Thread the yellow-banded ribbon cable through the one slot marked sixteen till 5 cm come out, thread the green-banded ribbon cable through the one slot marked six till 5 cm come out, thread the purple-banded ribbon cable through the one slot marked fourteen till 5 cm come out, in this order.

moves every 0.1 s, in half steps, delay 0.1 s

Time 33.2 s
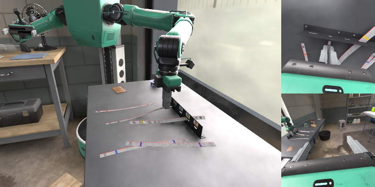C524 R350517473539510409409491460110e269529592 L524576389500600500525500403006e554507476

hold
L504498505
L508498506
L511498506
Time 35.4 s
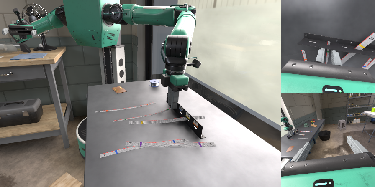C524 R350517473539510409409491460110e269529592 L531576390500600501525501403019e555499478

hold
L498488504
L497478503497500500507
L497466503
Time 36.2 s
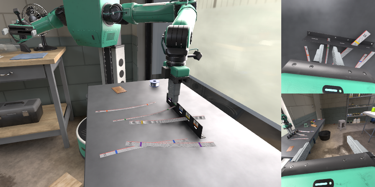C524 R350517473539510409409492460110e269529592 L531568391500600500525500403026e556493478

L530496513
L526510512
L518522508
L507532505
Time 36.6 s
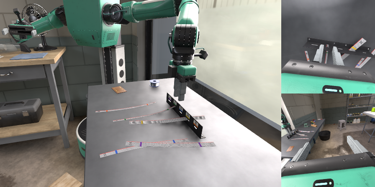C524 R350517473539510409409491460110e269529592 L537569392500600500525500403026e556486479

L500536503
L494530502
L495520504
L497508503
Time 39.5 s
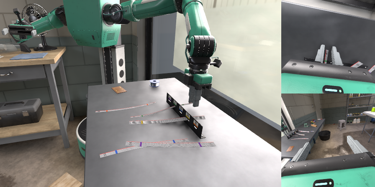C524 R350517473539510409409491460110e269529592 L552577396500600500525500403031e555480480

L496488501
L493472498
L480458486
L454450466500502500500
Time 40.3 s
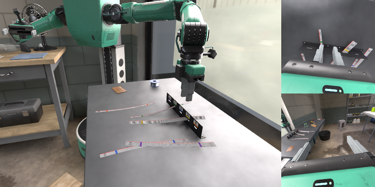C524 R350517473539510409409492460110e269529592 L541566387500600500522500402027e555495478

L428492446500510500500
L422494441500512500500
L418496436499514498500
R500498503 L415502433499516498500
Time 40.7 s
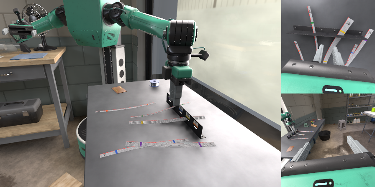C524 R350517473539510409409492460110e269529592 L527565376499600501515501401027e543519467

L414506432499516498500
L414508432499514498500
L415508433499514498500
L421512437497514500500
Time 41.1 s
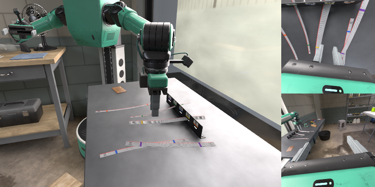C524 R350517472539510409409491460110e269529592 L507566359500600501503501400027e518525449

L427516441497514500500
L439516452499510498500
L458510467499508498500
L477506483
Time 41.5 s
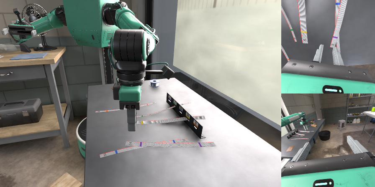C524 R350517472539510409409491460110e269529592 L494569348500600501495501400027e503522441

hold
hold
hold
hold
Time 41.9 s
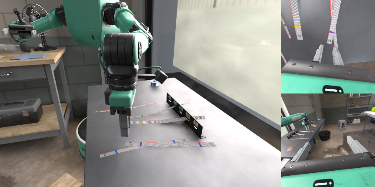C524 R350517473539510409409491460110e269529592 L492570346500600500493500400027e499520439

L488512505498502501500
L478526506498504501500
L480534504500504500500
L487534503
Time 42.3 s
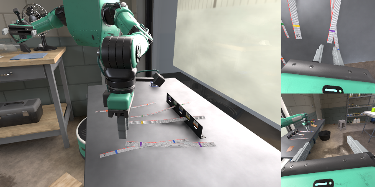C524 R350517473539510409409491460110e269529592 L489573346500600500492500400027e498522439

L493528504
L498520504
L511510504
L521504503
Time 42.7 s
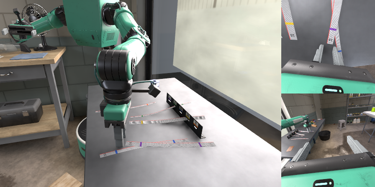C524 R350517472539510409409492460110e269529592 L488580346500600500491500400027e496524439

L527498500
L526500499
L516502500
R500500503
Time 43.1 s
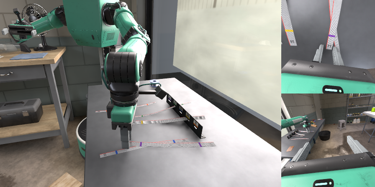C524 R350517473539510409409492460110e269529592 L492580345500600500491500400027e496522438

L503504503
L503504503500500500487
hold
hold
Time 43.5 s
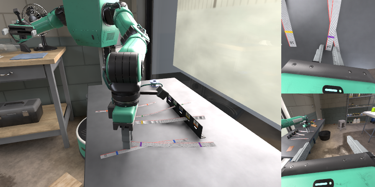C524 R350517473539510409409492460110e269529592 L493580345500600500491500400021e496522438

hold
L501504504
L501504504502500499496
hold
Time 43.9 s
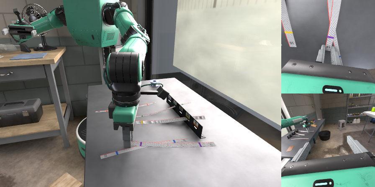C524 R350517473539510409409492460110e269529592 L493580345500600500491500400017e496522438

R501498502 L501504504500500500500
hold
hold
L501498504
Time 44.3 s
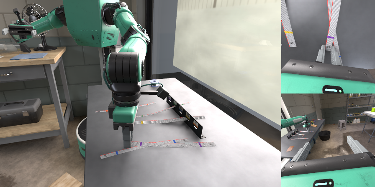C524 R350517473539510409409492460110e269529592 L493580345500600500491500400017e496522438

L498494504
L493492504
L483492505
L467494505500498500500
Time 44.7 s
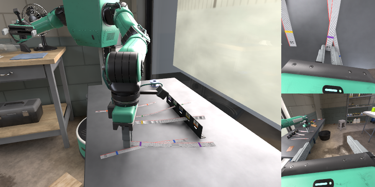C524 R350517473539510409409492460110e269529592 L492580345500600500491500400017e496522438

L451498505500496500500
L439498506500496500500
L430498505500496500500
L432496504500494500500
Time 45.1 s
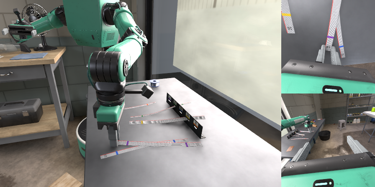C524 R350517473539510409409492460110e269529592 L482580345500600500493500400017e493523438

L436496503
L451496505500496500500
L470496505
L486498505
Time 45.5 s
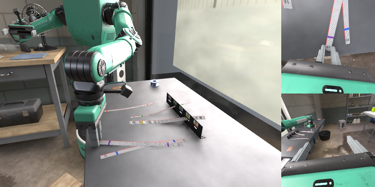C524 R350517473539510409409492460110e269529592 L469580346500600500497500400017e487524437

hold
hold
hold
hold
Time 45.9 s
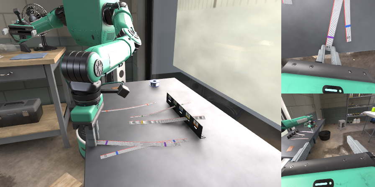C524 R350517473539510409409492460110e269529592 L468580346500600500497500400017e487524437

hold
L503498503
hold
L501496504
hold
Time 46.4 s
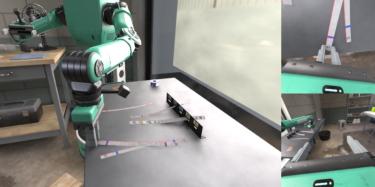C524 R350517473539510409409492460110e269529592 L469580345500600500497500400017e487524437

hold
L501496513e502514506
L501492523
L502488538498502501500
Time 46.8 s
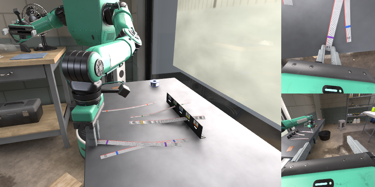C524 R350517473539510409409492460110e269529592 L469580346500600500497500400017e488526438

L499486554500508500500
L496490565501514502500
L490494567501516502500
L487498567501518502500
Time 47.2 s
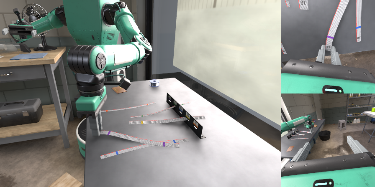C524 R350517473539510409409491460110e269529592 L469578358501600499490499401017e503534446

L481498567501518502500
L476498564501518502500
L471500560501518502500
L470506550501516502500
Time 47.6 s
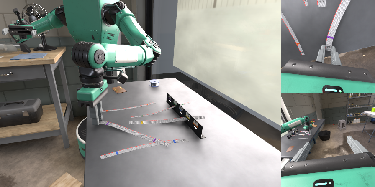C524 R350517473539510409409492460110e269529592 L465578369500600499479499402017e510538450

L472512538501514502500
L480510526500510500500
L488506516500506500500
L494502508
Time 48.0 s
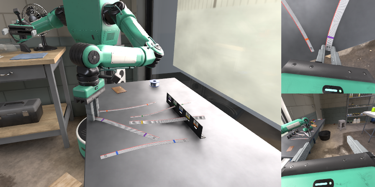C524 R350517473539510409409492460110e269529592 L460580377500600500469500405017e513540453

hold
hold
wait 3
L498498501
L497498500
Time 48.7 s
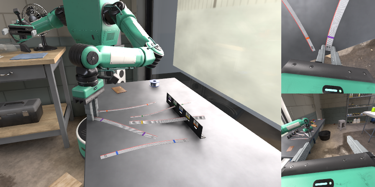C524 R350517473539510409409492460110e269529592 L459580378500600500468500405017e513540453

hold
hold
L501498502
L501498502500502500511
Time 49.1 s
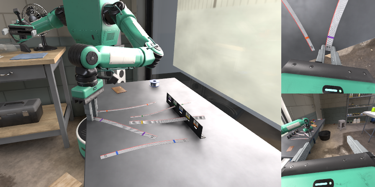C524 R350517473539510409409492460110e269529592 L459580378500600500468500405017e513540453

hold
hold
hold
L501496502
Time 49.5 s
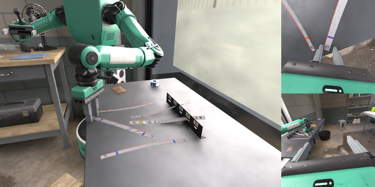C524 R350517473539510409409492460110e269529592 L459580378500600500467500405028e513540453

L503482500
L507462499
L528440489
L551430476500502500500
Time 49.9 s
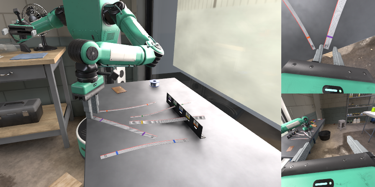C524 R350517473539510409409492460110e269529592 L460576377500600500467500405028e513539452

L574438467500504500500
L588458460500506500500
L596476455500508500500
L598488454500508500500
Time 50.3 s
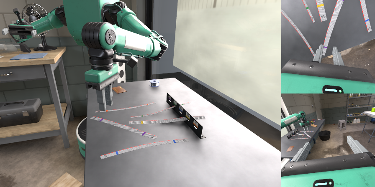C524 R350517473539510409409491460110e269529592 L476565369500600500464500407028e517531451

L598500454499508498500
L596508455499508498500
L591514458499506498500
L580516464499506498500
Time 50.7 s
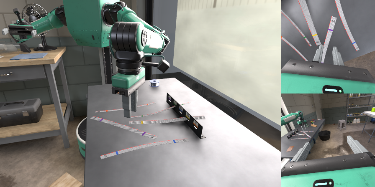C524 R350517473539510409409491460110e269529592 L496566359500600501459501409028e519525449

L557514474
L535510485
L513504494497502500500
hold
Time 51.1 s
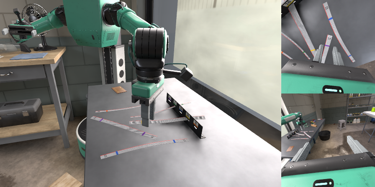C524 R350517473539510409409491460110e269529592 L507569354500600501457500410028e516522446

hold
L498498504
L500500503
L500514503500504500500
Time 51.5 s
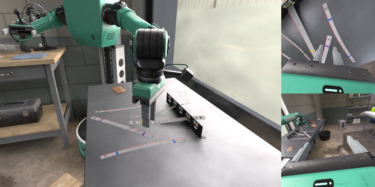C524 R350517473539510409409491460110e269529592 L507569354500600500456500410028e516522447

L500528503500506500500
L498540504500506500500
L498542504499506498500
L500534503
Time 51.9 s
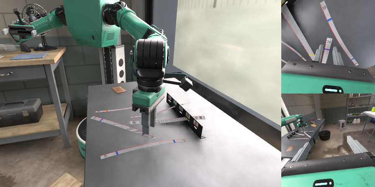C524 R350517473539510409409492460110e269529592 L507577354500600500452500412028e515525447

L501522504e489514499
L501512504e488512495
L498508504
hold
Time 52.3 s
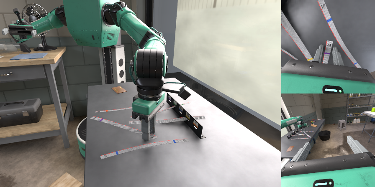C524 R350517473539510409409491460110e269529592 L508580354500600500452500412028e514527447

hold
hold
L500504503501500502487
hold
hold
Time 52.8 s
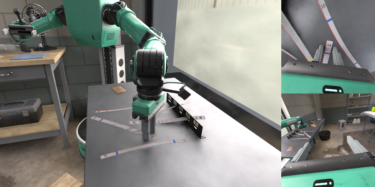C524 R350517473539510409409492460110e269529592 L508580354500600500452500412017e514527447

L500504503500500500496
hold
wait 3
L502494506
L506482513500498500500
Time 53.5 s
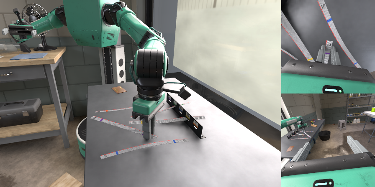C524 R350517473539510409409492460110e269529592 L508580354500600500452500412017e514527447

L512468532500486500500
L516458555500474500500
L516462573500464500500
L517470583501460502500
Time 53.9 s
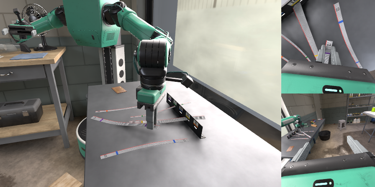C524 R350517473539510409409491460110e269529592 L510574361500600499463500407017e523527452

L516482587501458502500
L514488589501458502500
L513494590501456502500
L515498590501456502500
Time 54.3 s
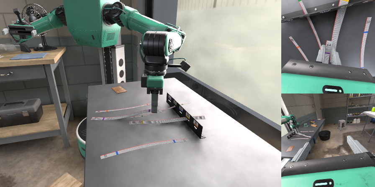C524 R350517473539510409409491460110e269529592 L513572379500600499492499400017e541524466

L520504589501458502500e569388557
L520508584501460502500
L518512566501470502500
L517514544501482502500e504406507
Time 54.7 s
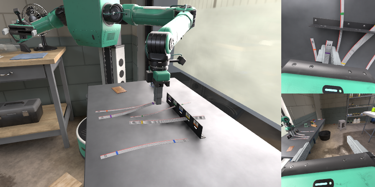C524 R350517473539510409409491460110e269529592 L517574396501600499521499402017e555500478

L517510522e498460501
L514502509
L511498506
L507496505
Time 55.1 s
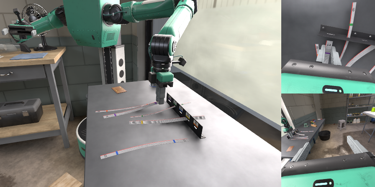C524 R350517472539510409409491460110e268529592 L520576400500600500526500403017e555486478

R498498504
L501498504
hold
hold
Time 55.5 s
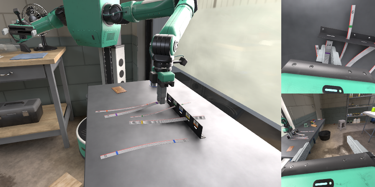C524 R350517473539510409409492460110e268529592 L521576400500600500526500404017e555484479

L504496505
L508496506500498500500
L511496506
L511498506
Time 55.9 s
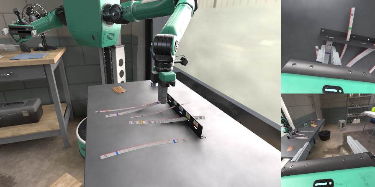C524 R350517473539510409409491460110e268529592 L522576400500600500527500404017e555483479

L510498505
L507498505
L507496505
L505496506
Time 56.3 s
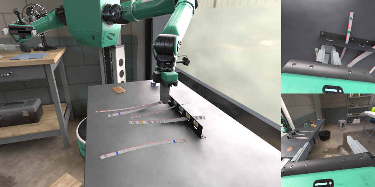C524 R350517473539510409409491460110e268529592 L524576401500600500527500404017e555481479

L504496505
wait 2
L500498503
hold
L505498506
